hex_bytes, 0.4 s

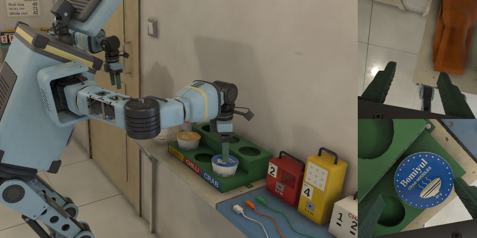R 172 580 1141, 9 100 -1, -2 -1 -100, 100. L -297 569 1812, 9 99 6, 54 1 -84, 60. Base. Camera 692, 1 38 92, 100 -3 0

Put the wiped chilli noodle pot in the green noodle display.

54340371E8207DD73A17980080080080080080074C800800800
